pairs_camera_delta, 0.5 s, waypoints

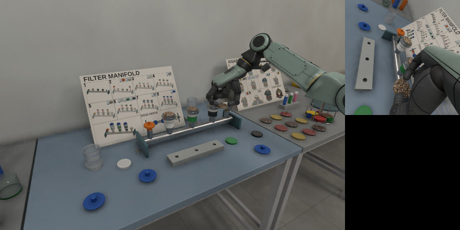R 202 -36 807, 0 91 43, -100 -2 4, 21, tips 23 28 129, 23 82 131, 8 54 76, -13 52 68. Camera 473, 0 -90 -43

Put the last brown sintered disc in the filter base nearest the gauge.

position x=-22 y=-49 z=+55 rotation rx=+0.6 ry=+2.6 rz=+1.3 grip=-15 thumb thumb_x=+0 thumb_y=+11 thumb_z=-4 index index_x=+2 index_y=-12 index_z=-5 middle middle_x=+0 middle_y=-1 middle_z=+1 ring ring_x=+0 ring_y=+0 ring_z=+0
